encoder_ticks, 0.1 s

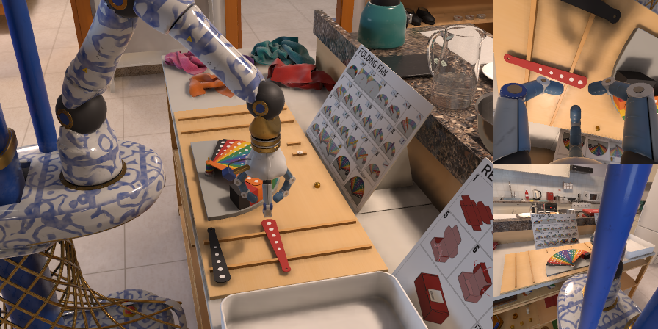R joints 41 27 10 106 -4 48 -110, 436 -241 883, 1 2 -100, 16 99 2, 40, tips 0 -28 133, 25 14 133, -24 14 133. Torso joints 482. Base. Camera 216 -1170 1573, 16 84 -52, 98 -20 -2
2513,2355,2156,3252,1998,2590,795,40,0,-28,133,25,14,133,-24,14,133,482,0,0,2048

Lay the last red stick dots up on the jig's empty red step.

2568,2408,2196,3190,1955,2602,587,41,0,-28,133,24,14,132,-24,14,133,482,0,0,2048
